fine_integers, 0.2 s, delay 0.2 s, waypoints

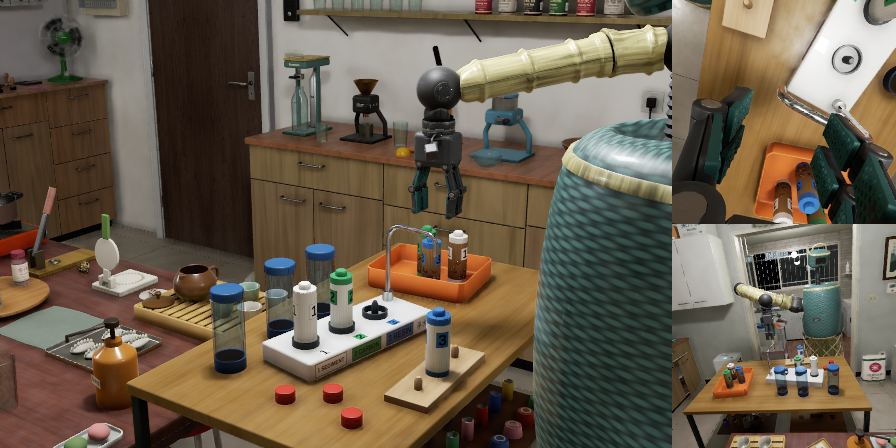R 661 -217 1162, 0 -1 -100, 95 30 0, 61. Base. Camera -454 936 1616, 74 -60 -29, -63 -78 -1
66143,-21740,116191,18519,25321,-74,6121,0,0,0

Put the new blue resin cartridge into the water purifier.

58997,-14673,114191,18572,25414,-68,6123,63,-2,4
